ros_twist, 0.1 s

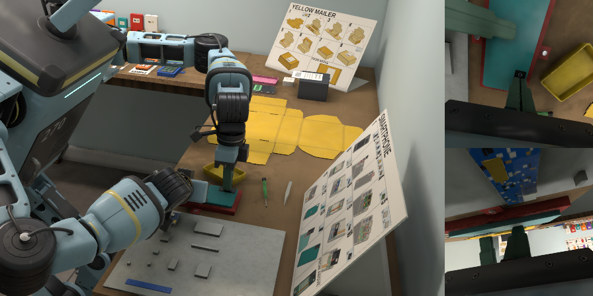R 453 -11 35, 1 85 -52, -100 0 -1, 0. L 530 26 39, 0 -1 -100, 0 100 -1, 1. Base. Camera 728 -940 676, -19 86 -48, 97 24 4

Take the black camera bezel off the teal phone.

right_twist: {linear: {x: 0.000, y: 0.000, z: 0.000}, angular: {x: 0.00, y: 0.00, z: 0.00}}
right_gripper: {position: 0.000}
left_twist: {linear: {x: 0.000, y: 0.000, z: 0.000}, angular: {x: 0.00, y: 0.00, z: 0.00}}
left_gripper: {position: 0.000}
cmd_vel: {linear: {x: 0.000, y: 0.000}, angular: {z: 0.00}}
